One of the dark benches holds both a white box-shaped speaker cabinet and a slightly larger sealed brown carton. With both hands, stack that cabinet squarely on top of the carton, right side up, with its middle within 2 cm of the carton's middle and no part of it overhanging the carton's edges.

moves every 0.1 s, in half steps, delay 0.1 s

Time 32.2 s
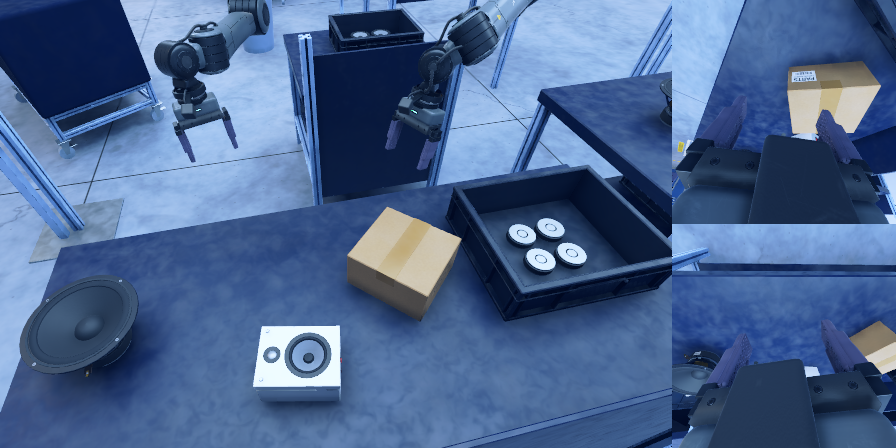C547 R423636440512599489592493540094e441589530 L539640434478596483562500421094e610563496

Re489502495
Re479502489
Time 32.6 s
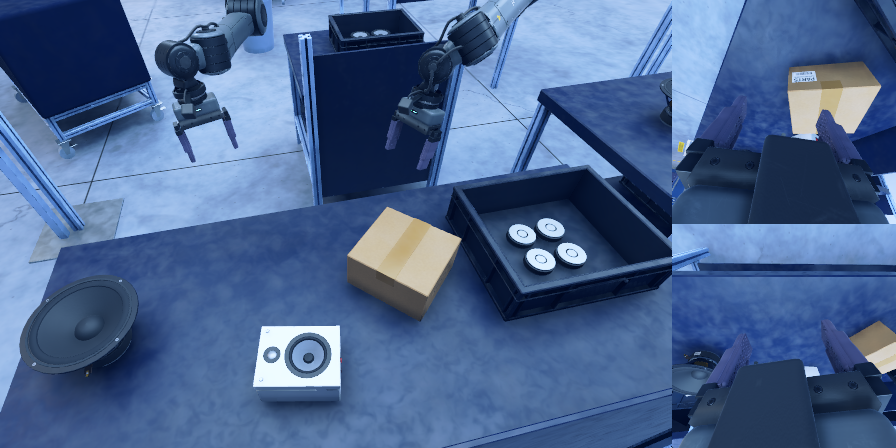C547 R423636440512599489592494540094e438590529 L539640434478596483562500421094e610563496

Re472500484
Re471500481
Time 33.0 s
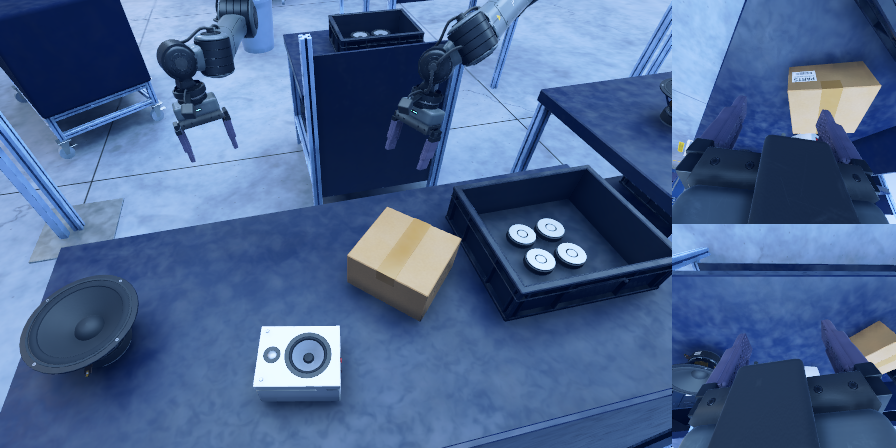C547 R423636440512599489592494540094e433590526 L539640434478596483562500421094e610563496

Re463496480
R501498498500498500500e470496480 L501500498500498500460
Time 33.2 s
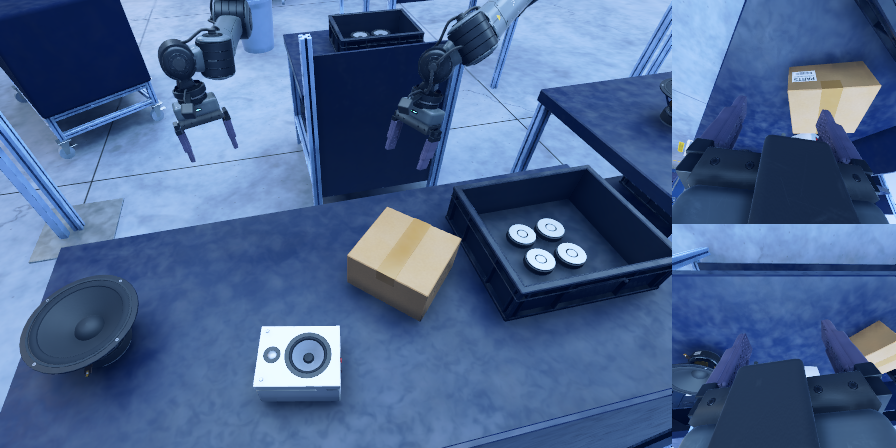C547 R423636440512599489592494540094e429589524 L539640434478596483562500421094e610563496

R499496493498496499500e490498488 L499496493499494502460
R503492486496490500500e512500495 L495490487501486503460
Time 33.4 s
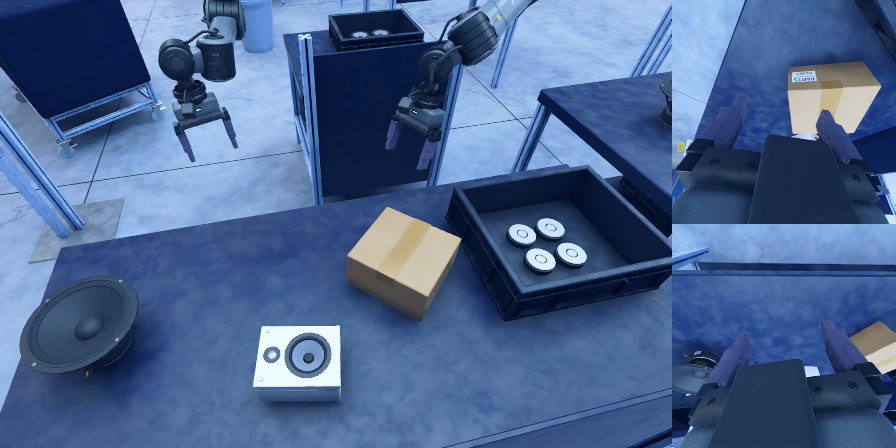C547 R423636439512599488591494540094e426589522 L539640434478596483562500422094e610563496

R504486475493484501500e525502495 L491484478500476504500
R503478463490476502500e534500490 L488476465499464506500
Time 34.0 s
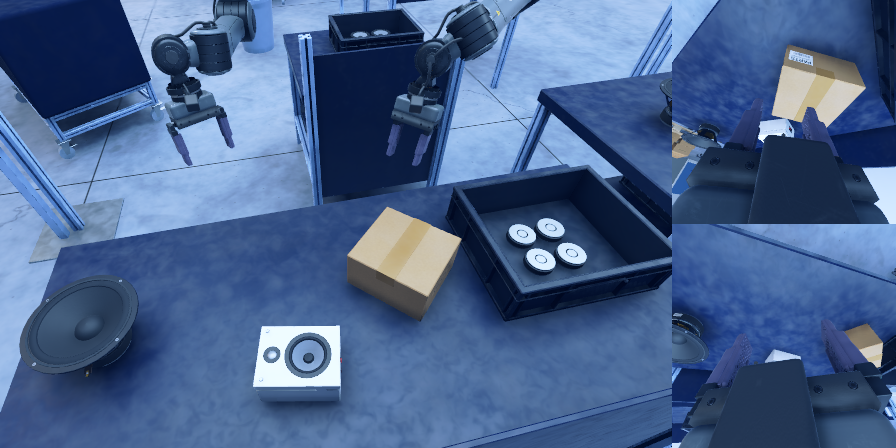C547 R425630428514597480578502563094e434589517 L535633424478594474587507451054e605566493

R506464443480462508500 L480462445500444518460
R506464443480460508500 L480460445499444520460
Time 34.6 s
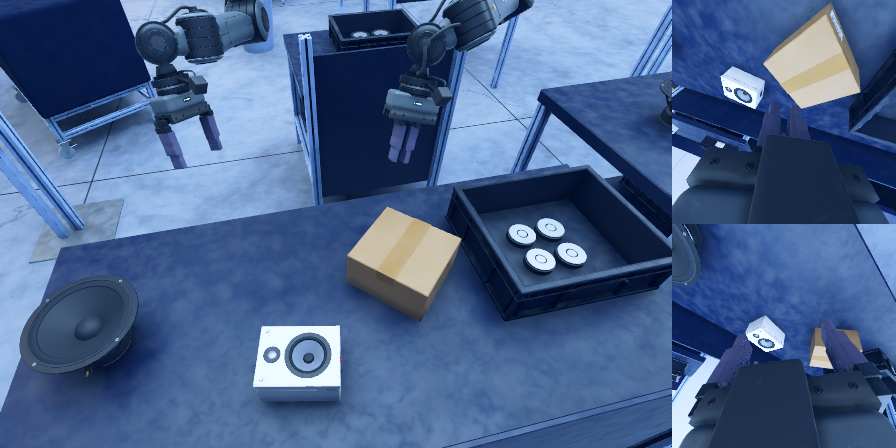C547 R426618409517593467541524588094e445585505 L529620406480590461595527513012e595569487

R508464444482464513500 L480462445501446525500
R506464443482464513500e521478457 L480460445501448525500
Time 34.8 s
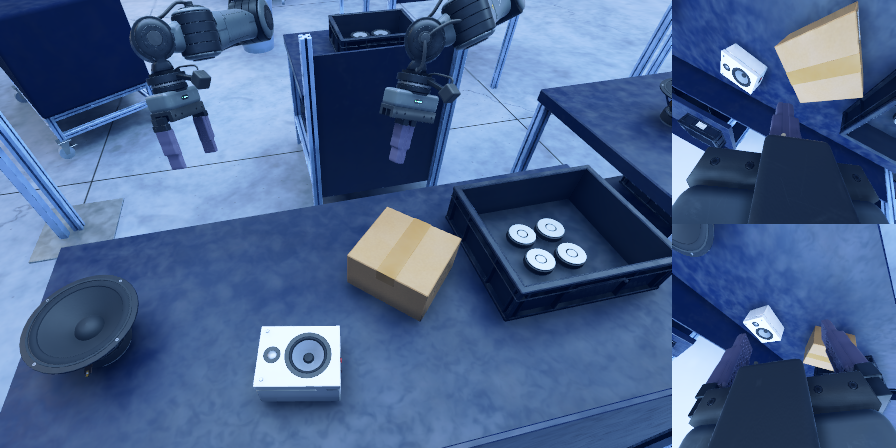C547 R427614403517591463527532591094e447583501 L527616399480588457588536532000e590571485

R506464443481464515500e520472452 L480460445500448527500
R506462443481464515500e519472453 L480460445499448529500
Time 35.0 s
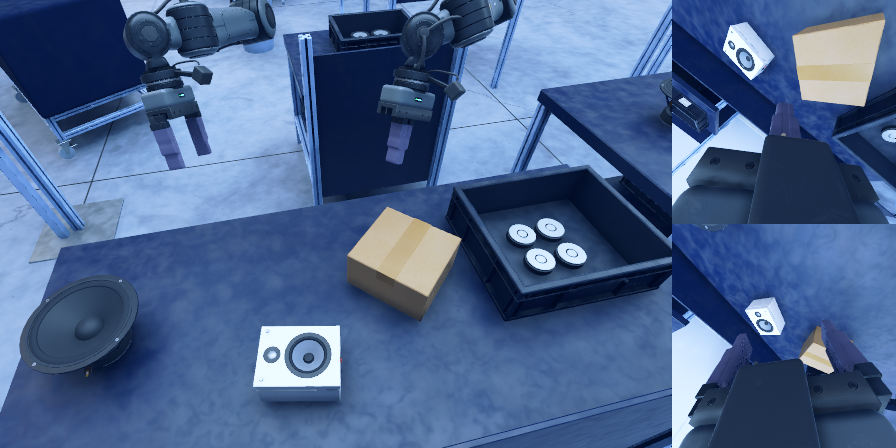C547 R428610396518590459512539591094e449581496 L524611393481586453576544549000e585572483

R506464443483464516500e517474457 L480460445499448529500
R506464443482464518500e515474461 L482462446501450530500
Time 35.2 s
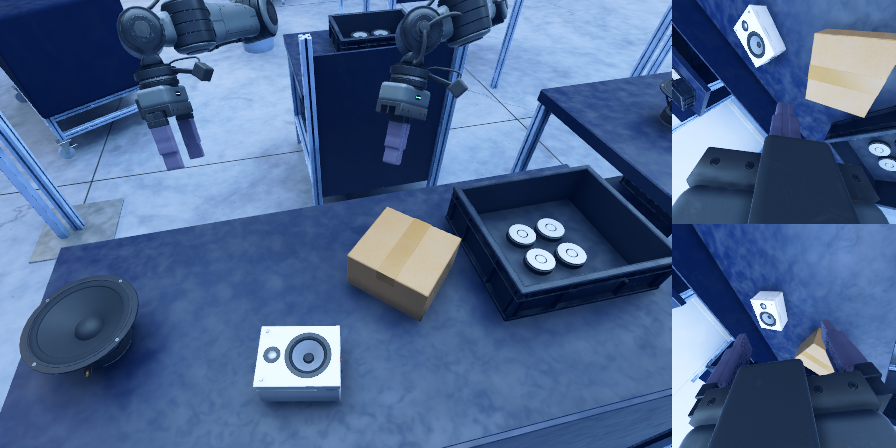C547 R429606390519588455497546589094e451578491 L522607387481584449559551563000e580573481

R506462443482464518500e512474466 L482462446500450531500
R505464445484466519500e510474467 L482460446500450531500
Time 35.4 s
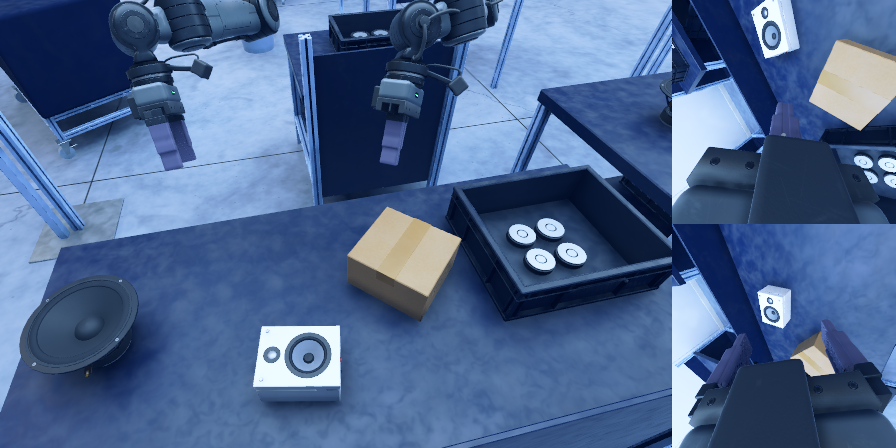C547 R429602383519586452481551584094e453575486 L520603381481582446539556573000e575573479

R505464445483466521500e505474467 L480460445502452532500
R506462443483466521500 L479460447501452534500
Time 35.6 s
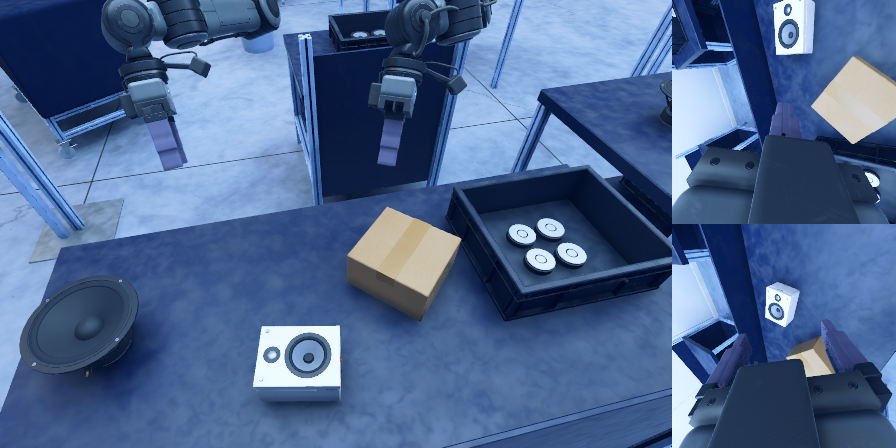C547 R430598377520584450467554577094e454572482 L518598375482580443517559579000e570572478

R508464444483466521500 L479458447501452534500
R505464445483468521500 L482460446503454535500
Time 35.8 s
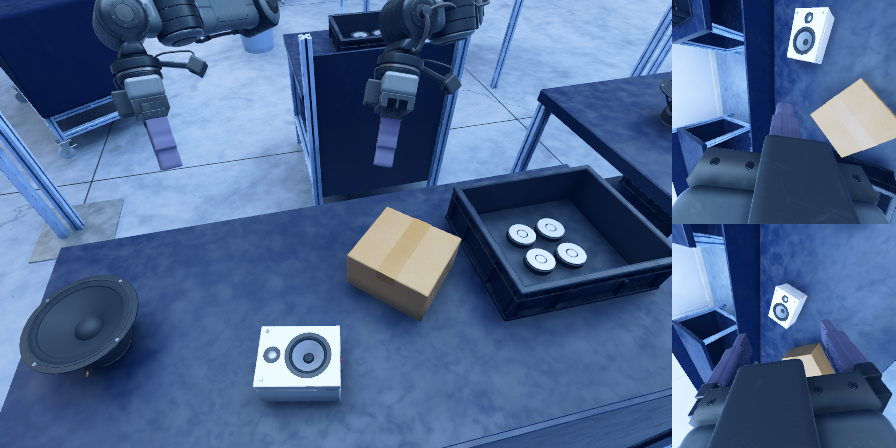C547 R431593371520582447452555568094e454569479 L516594369482579441494559580000e566571475

R506462443483468521500 L480460445502454537500
R506462443484468523500 L480460445502454537500
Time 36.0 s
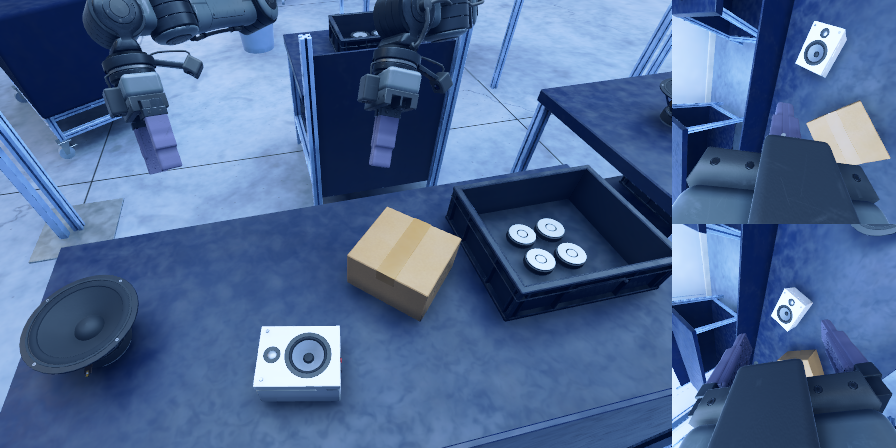C547 R431590365520581445440555558094e453566475 L513589363483577439472556578000e561569472

R505464445484466523500 L479460447502454537500
R505464445484466523500 L482460446502454537500
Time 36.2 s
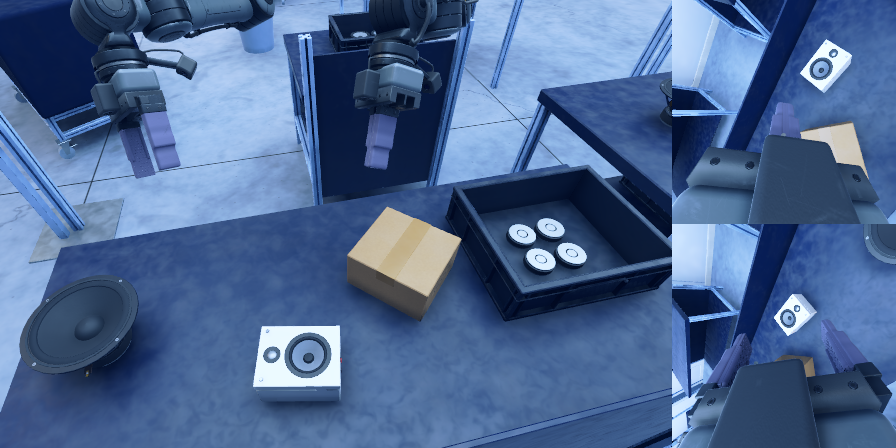C547 R432585358520579442428552546094e452563471 L511585357483576437451549572000e557567469

R505464445486468524500 L480460445504456538500
R505464445486468524500 L479460447504456538500
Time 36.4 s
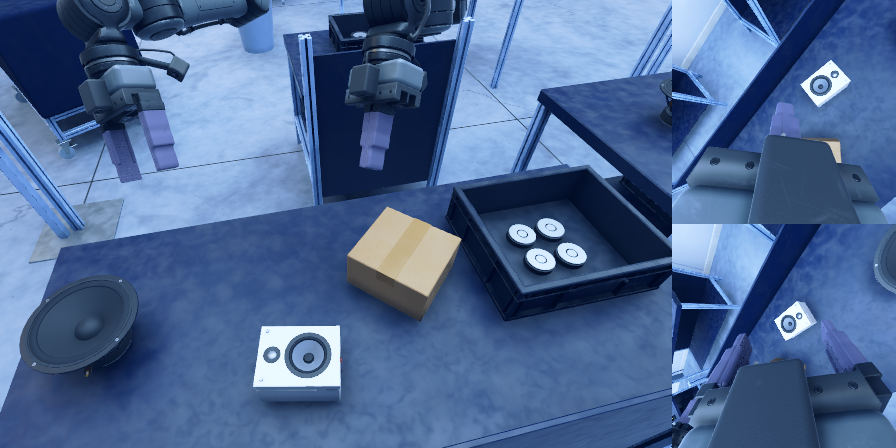C547 R432581352521578440418547533094e450559467 L509581351484574435433540562000e553563466

R503462444486468524500 L479460447503456539500
R506464447486470524500 L481460448504458538500
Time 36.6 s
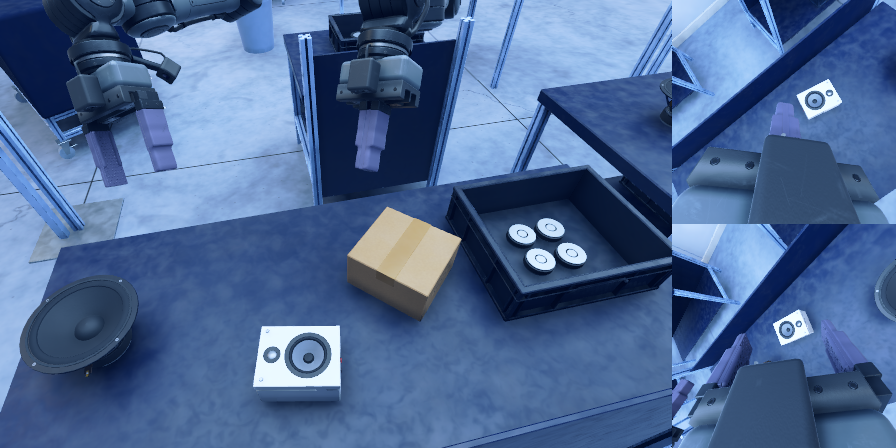C547 R433577345521576439411540520094e447555463 L507576345484573433418528550000e548559463

R505466449488472523500 L484464452505460536500
R504472455490476520500 L485468459505466531500
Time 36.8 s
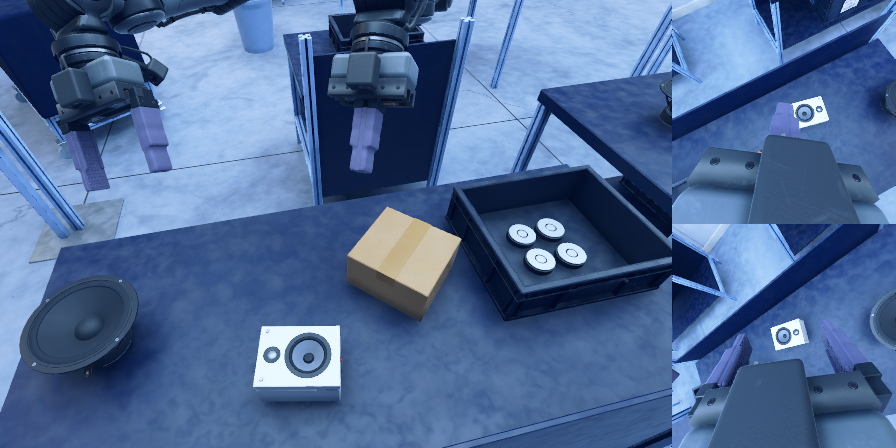C547 R434573339521575438406532507094e444550460 L505572339484572432408514536000e544553459

R503476463492480516500 L487474467505472527500
R504484475494484513500 L489480477504480520500
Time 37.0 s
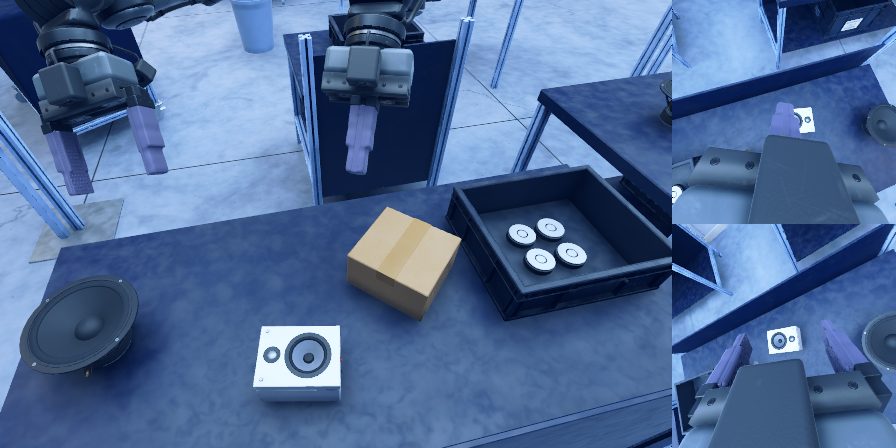C547 R434570334521575437403525497094e441545456 L503568335484571432403501523000e540548456

R502488483496490509500 L495488484501486512500
R502494492 L496494491499492506500
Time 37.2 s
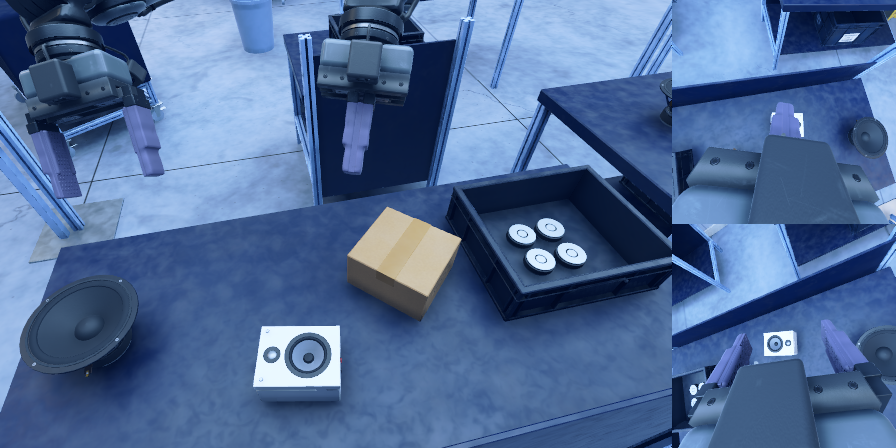C547 R434568331521574437402519490094e439541454 L502566332484571431401493515000e537543454

R499498497499498502500
L500500500
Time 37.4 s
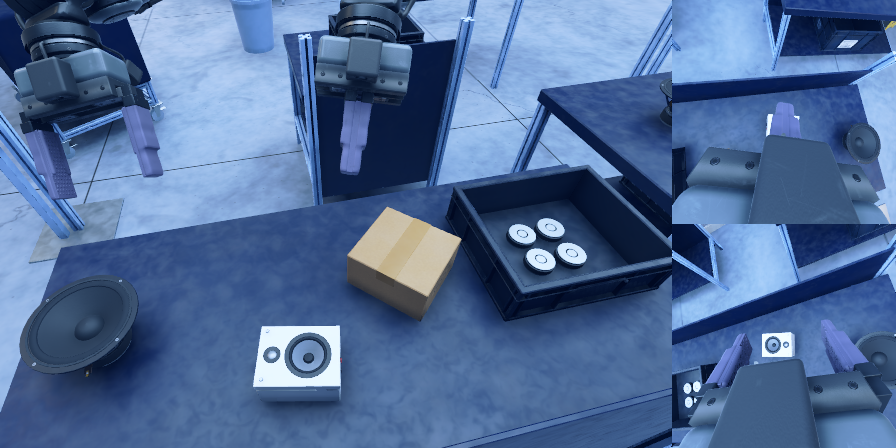C547 R435567330521574437402517488094e438540453 L501565331485571431401490512000e536542454

R500500500
hold
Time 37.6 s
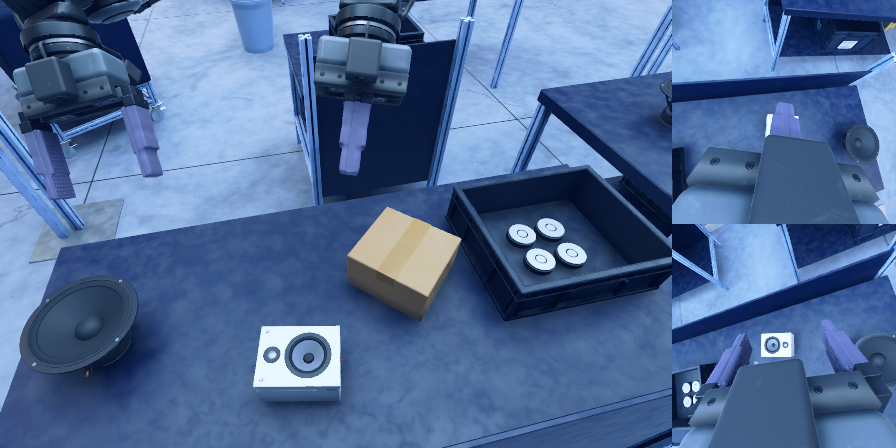C547 R435567330521574436402517487094e438540453 L501565331485570431401490512000e536542454

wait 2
R500502500 L500502500
R500508500e500508500 L500508500e499506497
R500516500e501516498 L500516500e499514497
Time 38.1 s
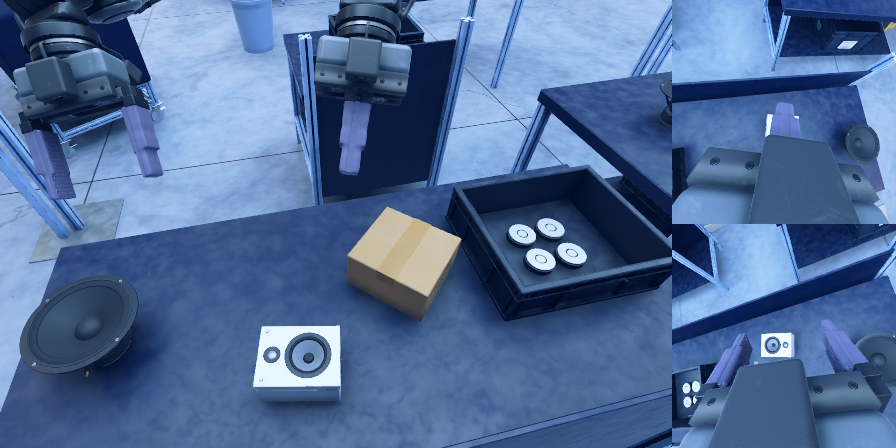C547 R435567330521574436402517487094e438540453 L501565331485570431401490512000e536542454

R499522502e501522498 L500520500e499520497
R500526500e500526500 L500526500e500526500
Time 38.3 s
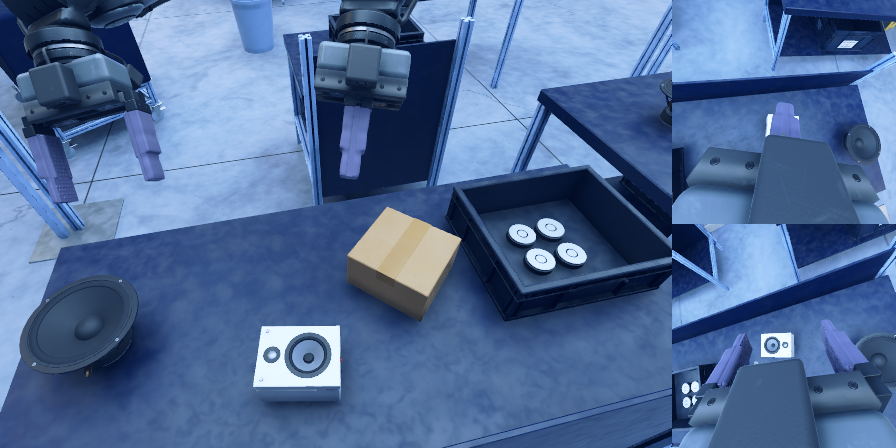C547 R435569330521574436402517487094e438541453 L501567331485571431401490512000e536543454

R500532500e500532500 L500532500e500532500
R500538500e500536500 L500540500e500536500
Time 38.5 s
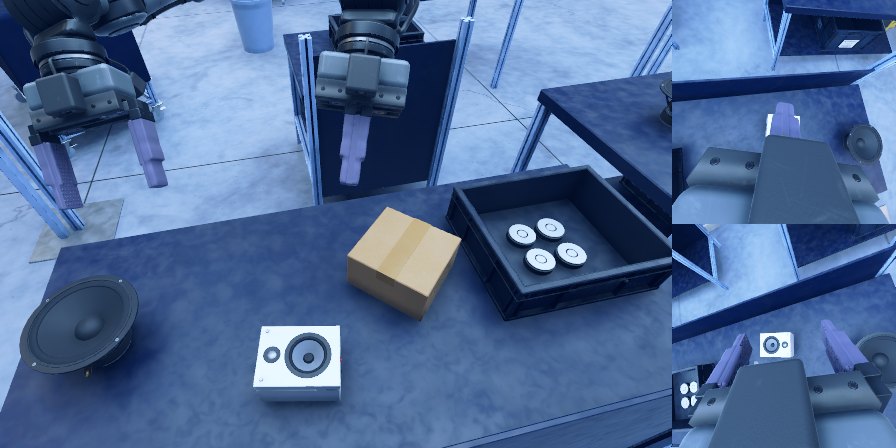C547 R435572330521574436402517487094e438544453 L501570330485570431401490512000e536546454

R500544500e500540500 L500544500e500538500
R500546500e500540500 L500546500e500540500
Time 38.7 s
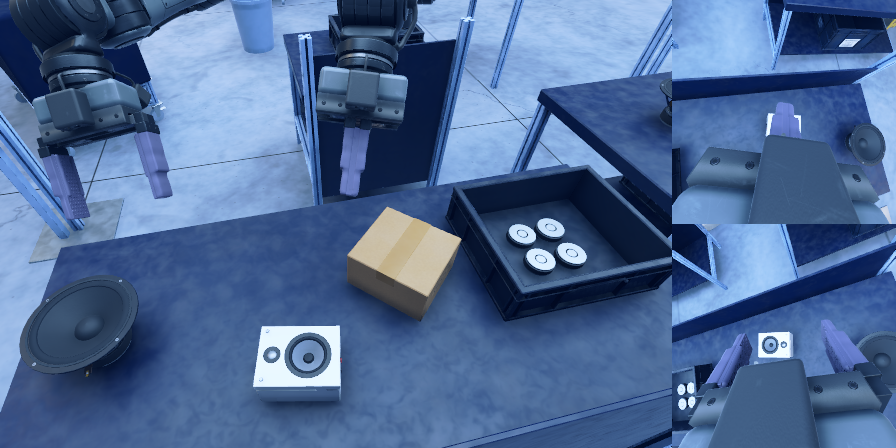C547 R435577330521574436402517487094e438548453 L501575330485570431401490512000e536550454

R500542500e500540500 L502542501e500538500
R500536500e500538500 L502536501e500536500
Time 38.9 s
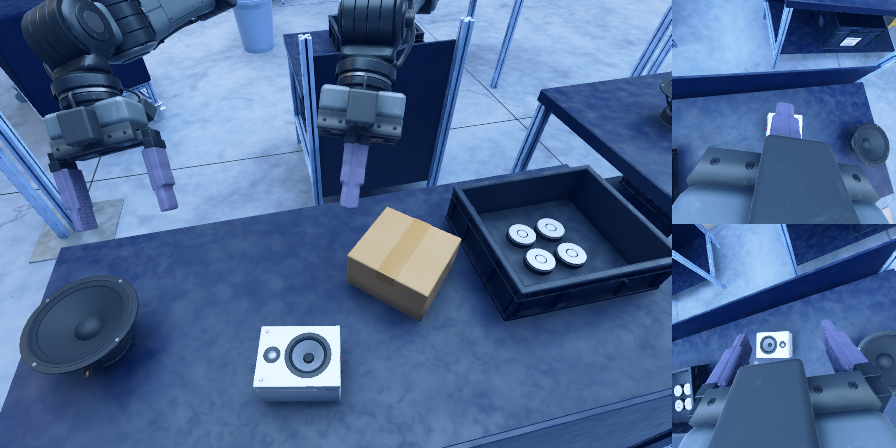C547 R435582330521574436402517487094e438553453 L501580330485570431401490512000e536555454

R500534500e500536500 L500534500e500536500
R500538500e500536500 L500538500e500536500
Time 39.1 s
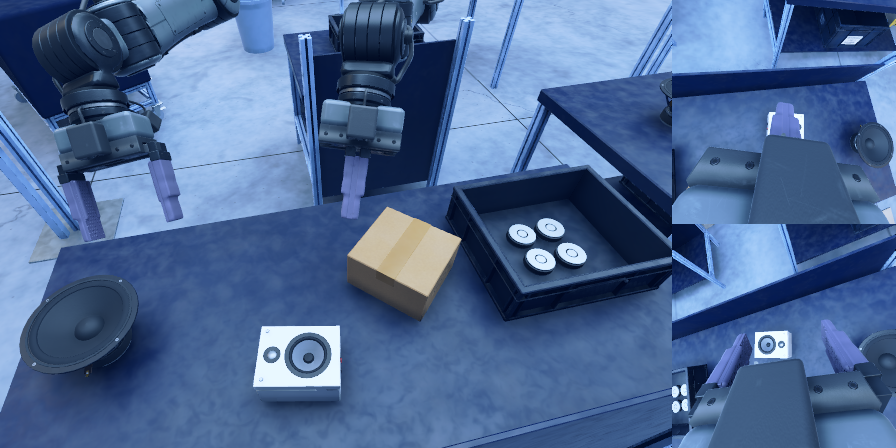C547 R435586330521574436402517487094e438557453 L501584331485570431401490512000e536559454

R500536500e500536500 L500536500e500534500
R500534500e500536500 L500534500e499534497
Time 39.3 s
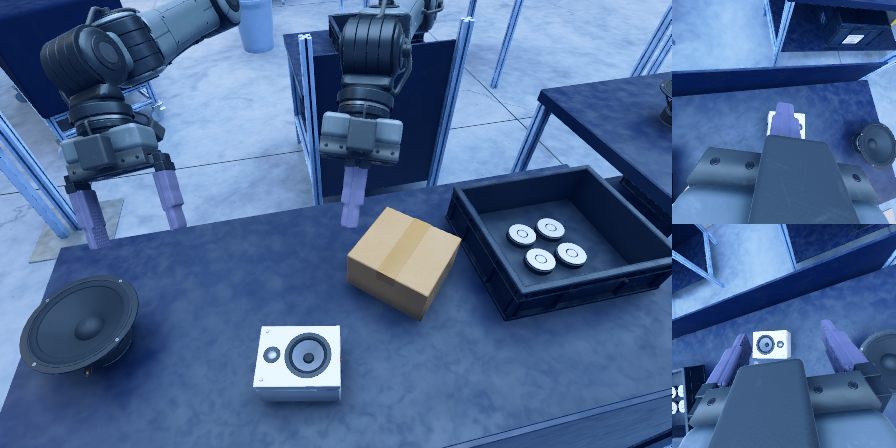C547 R435590330521574436402517487094e438561453 L501588330485570431401490512000e536563454

R500536500e500536500 L500536500e500536500
R500534500e500536500 L500534500e500534500
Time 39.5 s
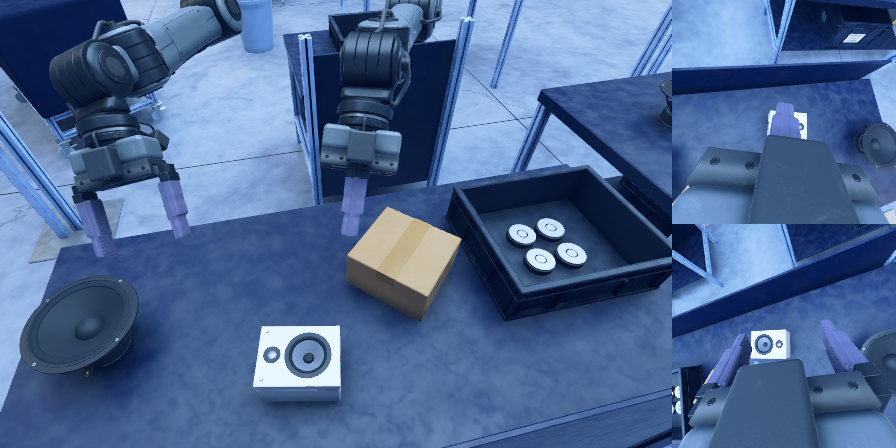C547 R435594330521574436402517487094e438565453 L501592330485570431401490512000e536567454

R500534500e501536498 L500534500e499534497
R500538500e501538498 L500538500e500538500
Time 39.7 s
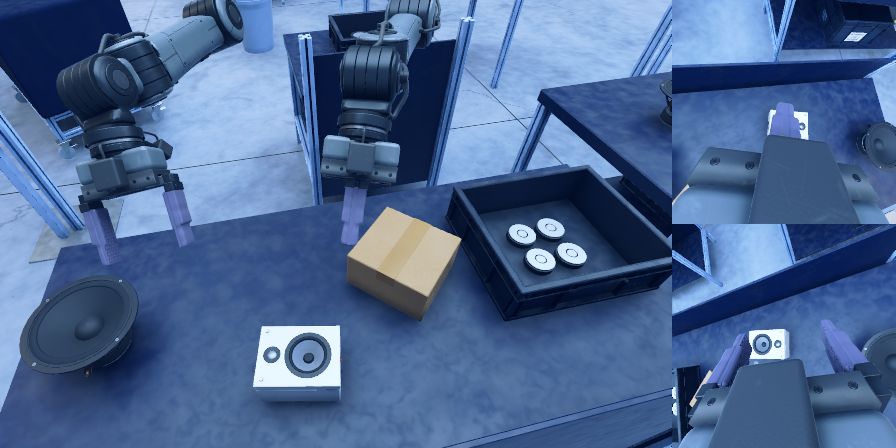C547 R435598330521574436402517487094e438569453 L501596331485570431401490512000e536571454

R500540500e500538500 L500540500e500538500
R500534500e500536500 L500534500e501536498
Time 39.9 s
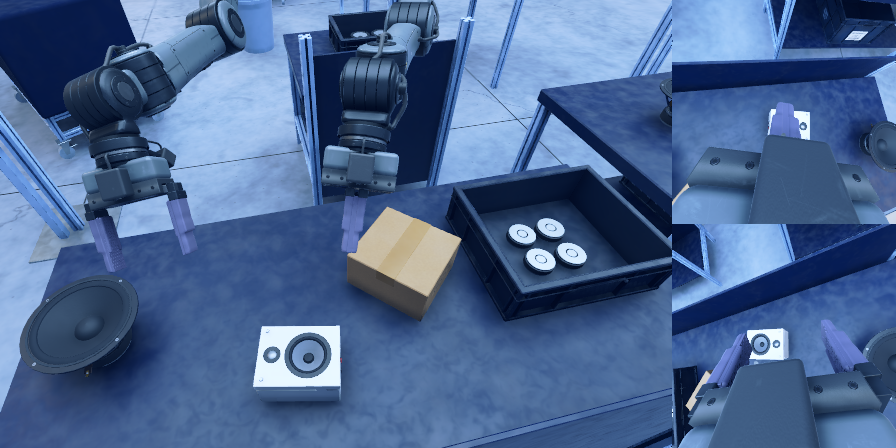C547 R435602330521574436402517487094e438573453 L501600330485570431401490512000e536575454

R500536500e500538500 L500536500e500538500
R500536500e500538500 L500536500e498536499
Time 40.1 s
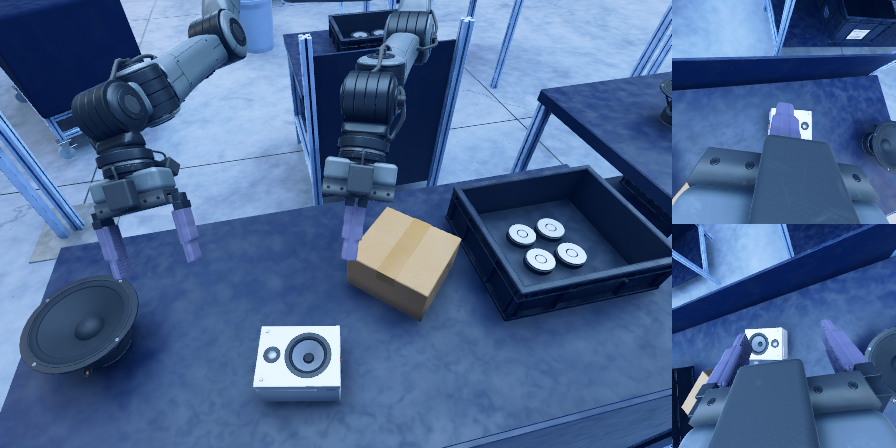C547 R435606330521574437402517487094e438577453 L501604330485570431401490512000e536579454

R500538500e500536500 L499538502502500501500e498536499
R500538500e500538500 L500538500e501538498
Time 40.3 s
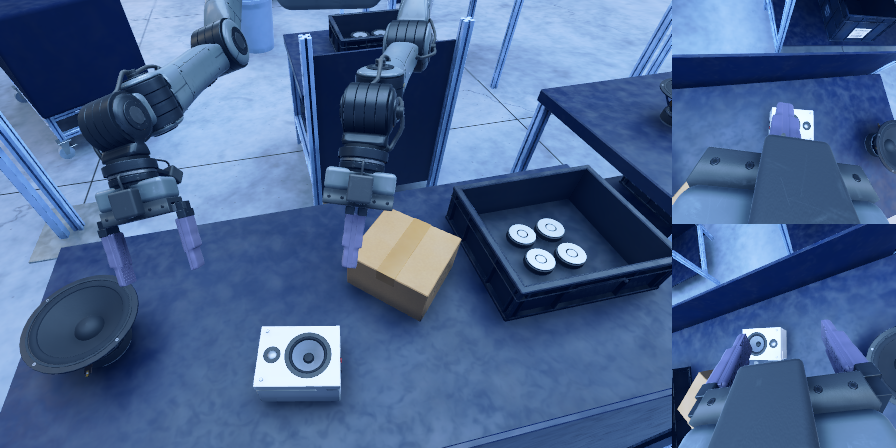C547 R435610330521574436402517487094e438581453 L501608330485570431401490512000e536583454

R500542500e500540500 L500542500e500542500
R500542500e500540500 L500540500e500540500
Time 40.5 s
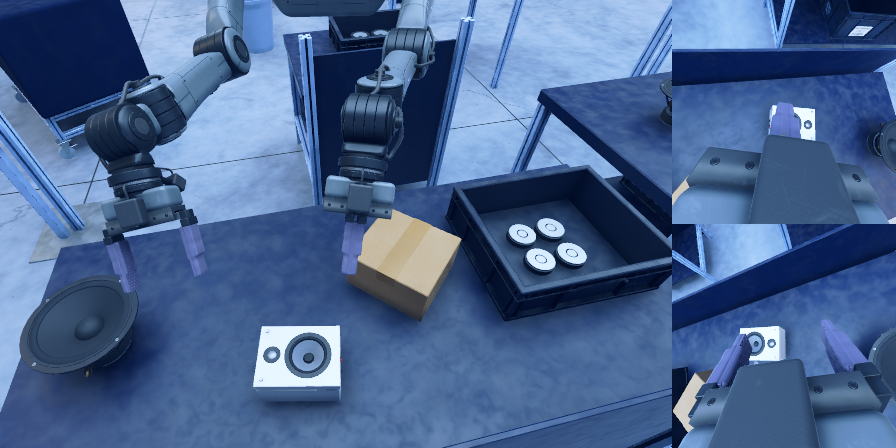C547 R435615330521574436402517487094e438586453 L501613331485571431401490512000e536587454

R500540500e500540500 L500540500e500540500
R500536500e500540500 L500538500e500540500
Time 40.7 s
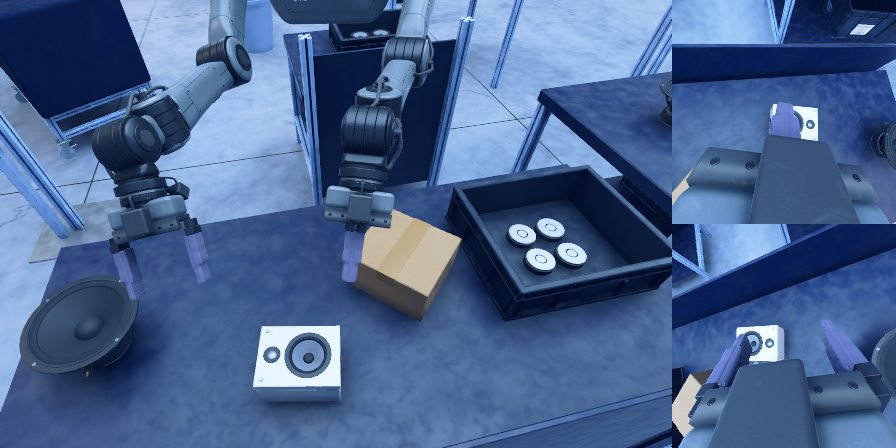C547 R435619330521574437402517487094e438590453 L501617331485571431401490512000e536592454

R500536500e500538500 L500538500e500540500
R500538500e500538500 L500538500e500540500
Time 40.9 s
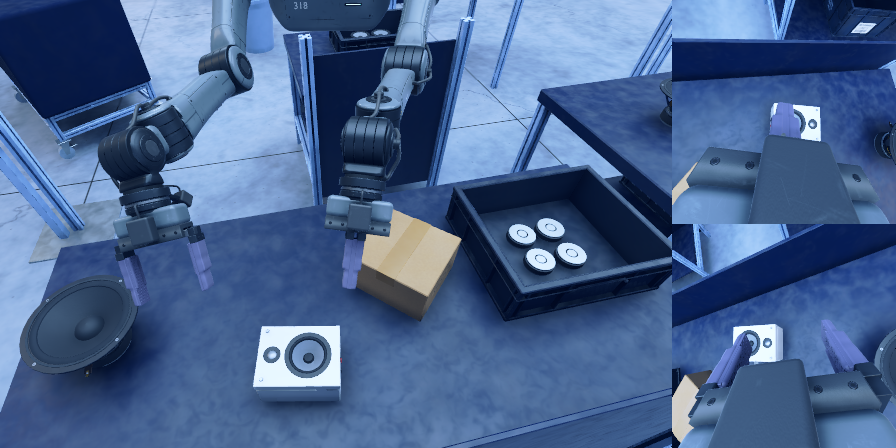C547 R435623330521574436402517487094e438595453 L501621331485571431401490512000e536596454

R500542500e500540500 L500542500e500540500
R500540500e500540500 L500540500e500540500
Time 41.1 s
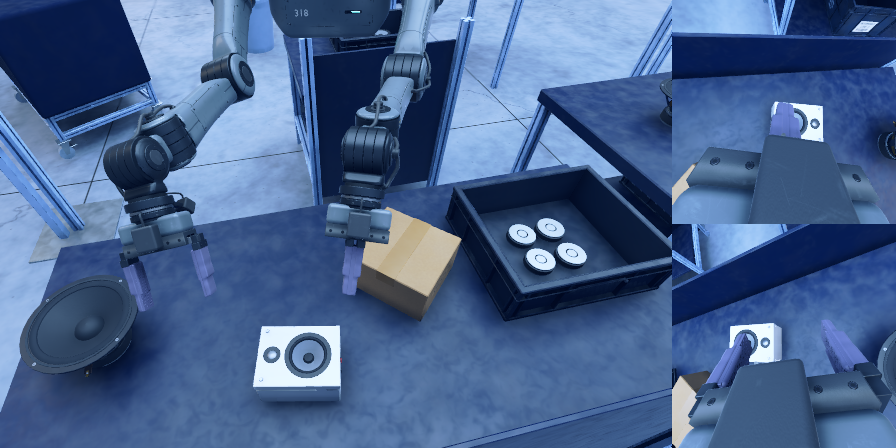C547 R435628330521574436402517487094e438599453 L501626331485571431401490512000e536601454

R500538500e500540500 L500538500e500540500
R500540500e500540500 L500540500e500540500
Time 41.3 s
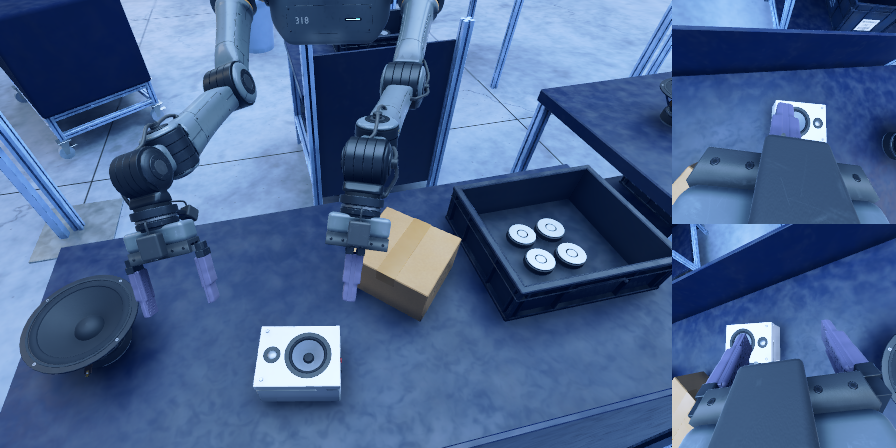C547 R435632330521574437402517487094e438603453 L501630331485571431401490512000e536605454

R500542500e500540500 L500542500e500540500
R500540500e500540500 L500540500e500540500
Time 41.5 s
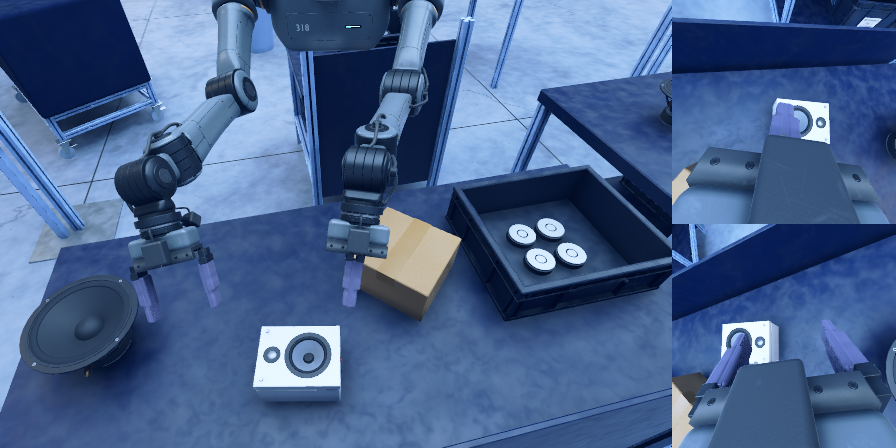C547 R435637330521574436402517487094e438608453 L501635331485571431401490512000e536609454

R500540500e500540500 L500540500e500542500
R500540500e500542500 L500540500e500542500
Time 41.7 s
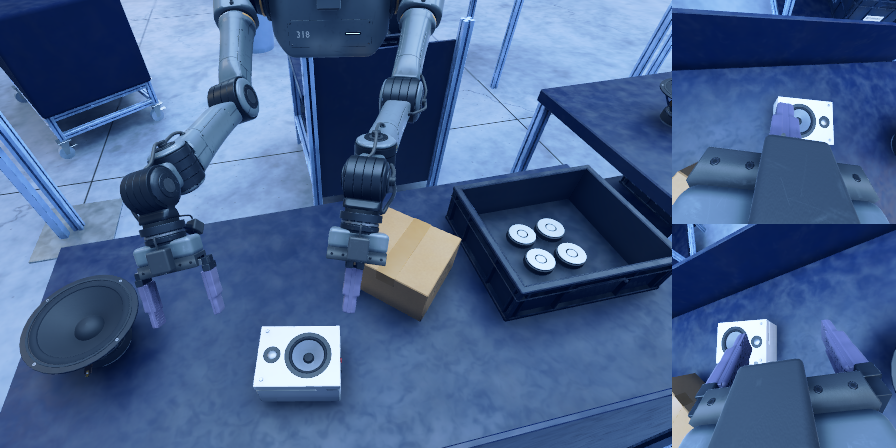C547 R435641330521574436402517487094e438612453 L501639331485571431401490512000e536614454

R500542500e500542500 L500542500e500542500
R500542500e500542500 L500542500e500542500
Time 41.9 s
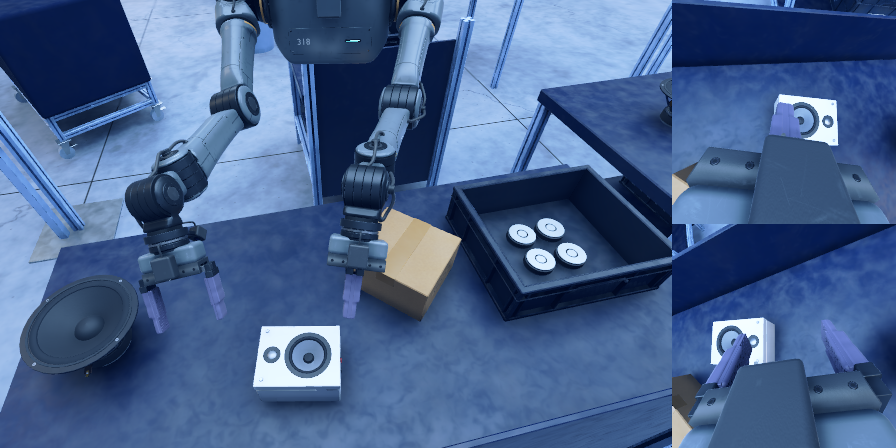C547 R435646330521574436402517487094e438617453 L501644331485571431401490512000e536619454

R500540500e500542500 L500540500e500542500
R500542500e500542500 L500542500e500542500
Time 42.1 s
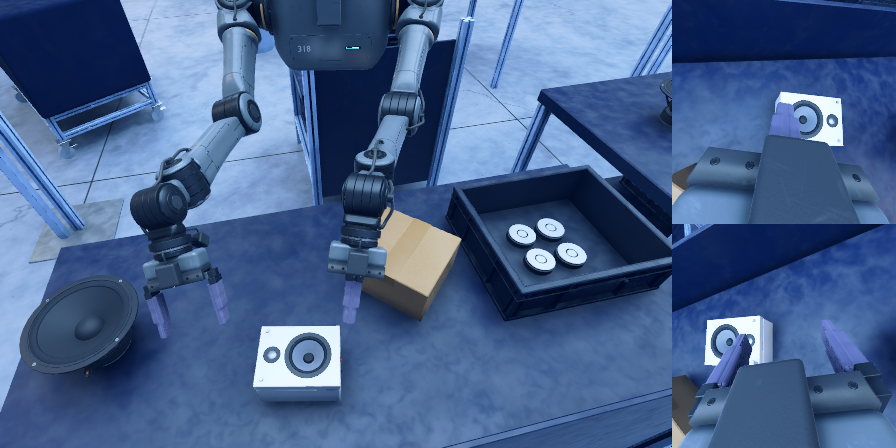C547 R435651330521574436402517487094e438622453 L501649331485571431401490512000e536623454

R500542500e500540500 L500542500e500542500
R500540500e500540500 L500540500e500540500
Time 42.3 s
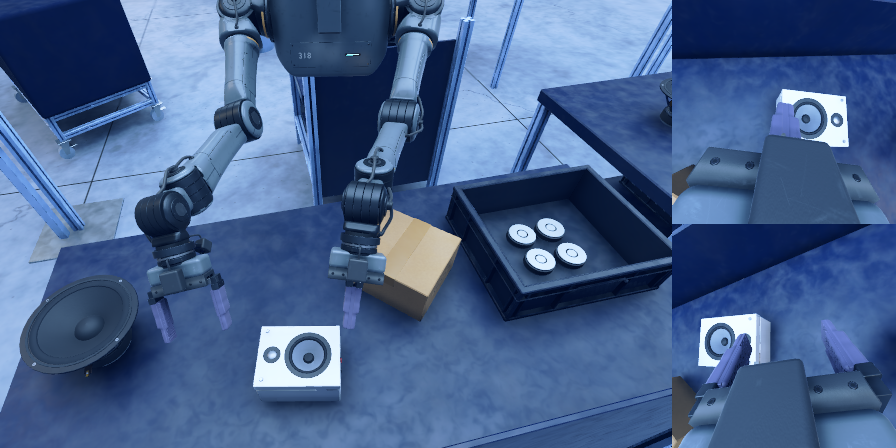C547 R435655330521574436402517487094e438626453 L501653331485571431401490512000e536628454

R500538500e500540500 L500538500e500540500
R500534500e500540500 L500534500e500540500
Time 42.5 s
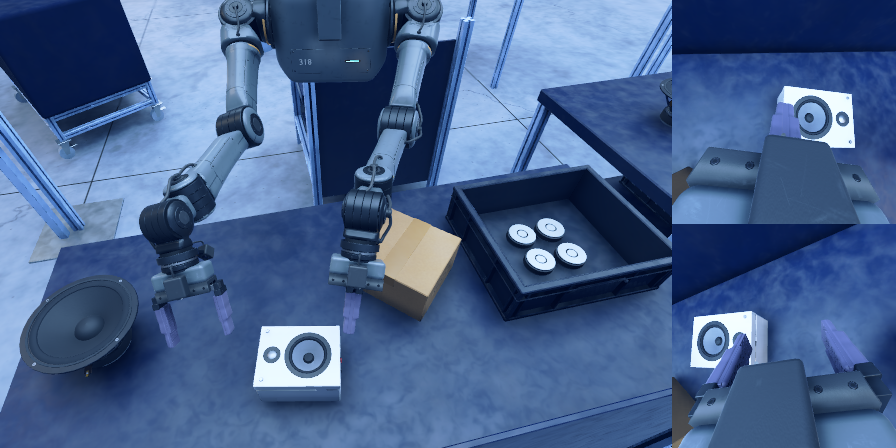C547 R435660330521574436402517487094e438631453 L501658331485571431401490512000e536632454

R500528500e501536498 L500528500e501538498
R500522500e501528498 L500522500e501528498
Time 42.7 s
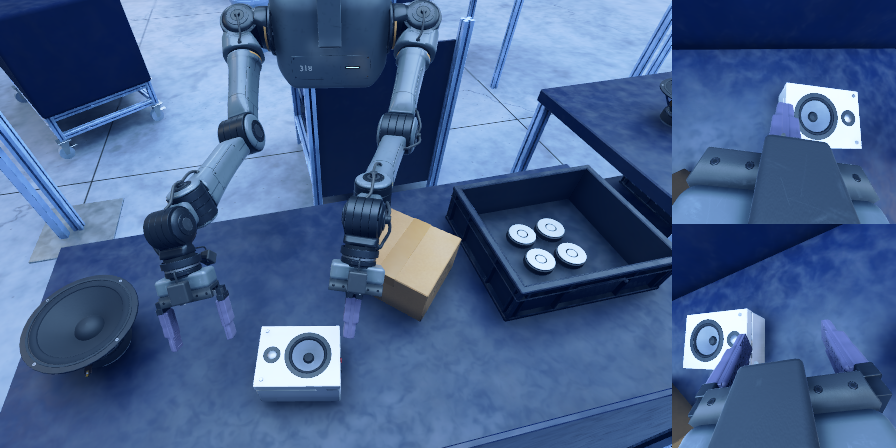C547 R435664330521574436402517487094e438635453 L501662331485571431401490512000e536637454

R500516500e500518500 L501516498e500516500
R500510500e500508500 L499508497e500508500
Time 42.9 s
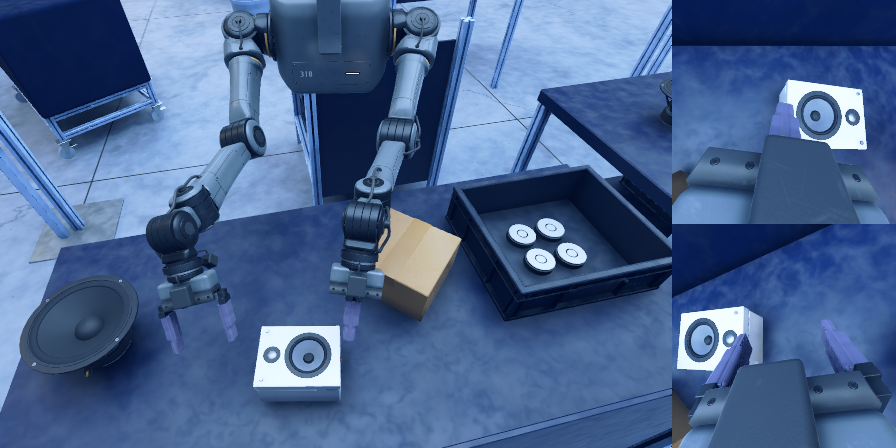C547 R435666330521574437402517487094e439638453 L501664331485571431401490512000e536640454

L498504499
hold
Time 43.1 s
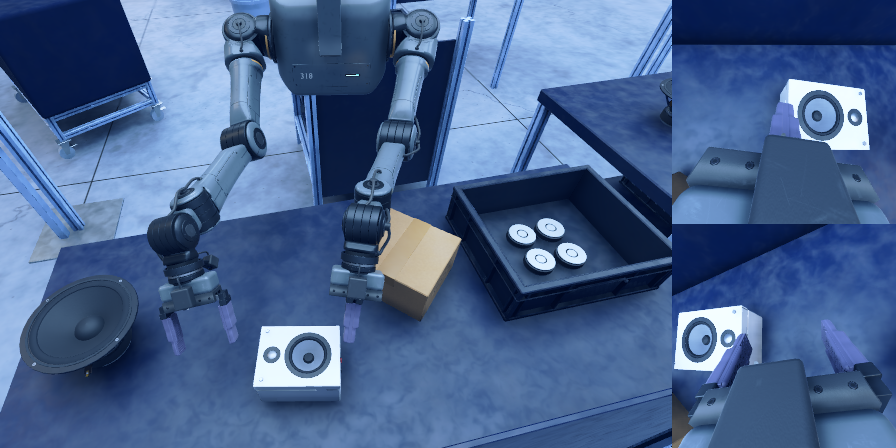C547 R435667330521574437402517487094e439640453 L501665330485571431401490512000e536641454

hold
R503510499 L509504500
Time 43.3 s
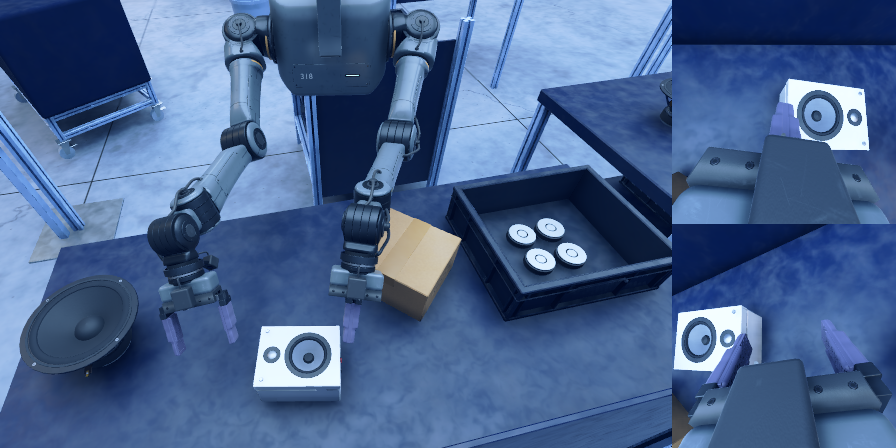C547 R435667330521574436402517487094e439640453 L501665330485571431401490512000e536641454

R504522497 L518510500
R507536499 L518526500
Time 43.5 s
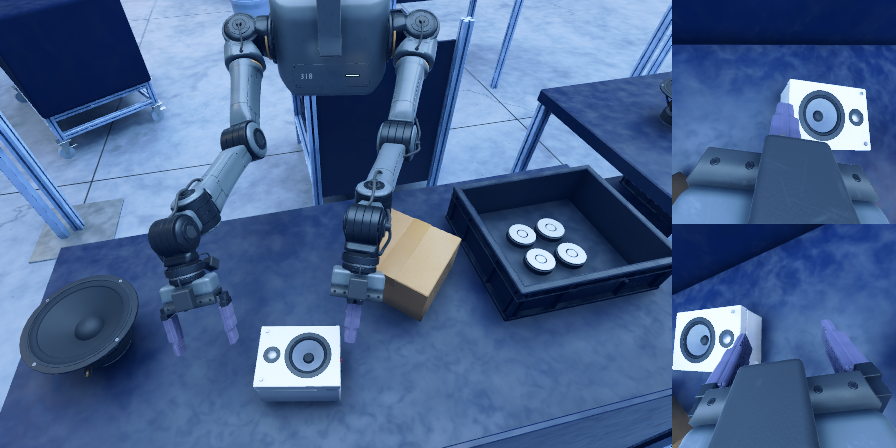C547 R435669330521574436402517487094e439640453 L502666330485571431401490512000e537641454

R509544500 L514542498
R509548500 L507548499
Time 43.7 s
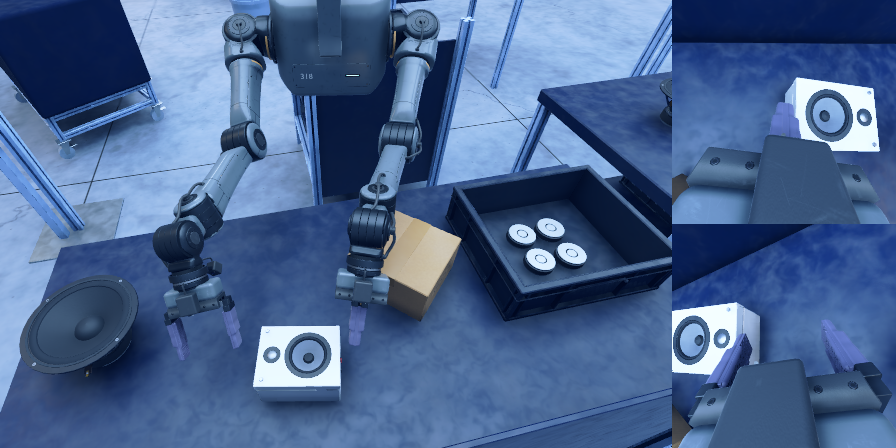C547 R436673330521574437402517487094e439640453 L504669330485571431401490512000e538643454

R510544498 L501544498498500499500
R513538497 L498540499
